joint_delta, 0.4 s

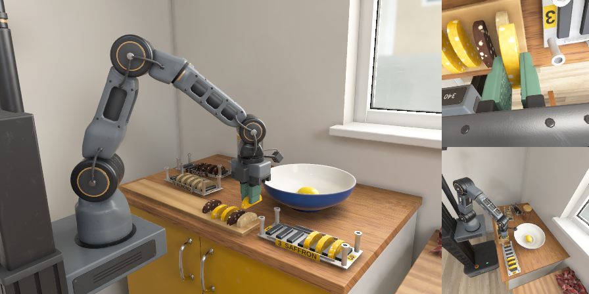R joints 44 15 115 0 50 -43, 342 -275 996, 0 1 -100, -3 -100 -1, 13. Torso joints 518. Base. Camera -378 -805 1362, 73 64 -24, 65 -76 -3

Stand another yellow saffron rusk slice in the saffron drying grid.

R585635308496555417498 B500500500
